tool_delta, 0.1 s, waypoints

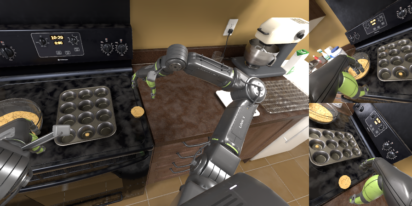R 3 461 493, 0 100 0, -80 0 60, 78, tips 15 2 125, 24 94 126, 6 95 125, -10 40 66, -22 39 59. L -288 434 230, -8 95 28, 64 27 -72, 37, tips 15 -20 124, 24 -70 126, 6 -74 125, -10 -40 66, -21 -39 60. Camera 1570, 7 73 68, 100 -10 0

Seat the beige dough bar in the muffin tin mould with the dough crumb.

R499506510500500498504t500497500i500501500m500501500r500500500l501500500 L497500509505505507491t500494500i500504500m500504500r500500501l501500500
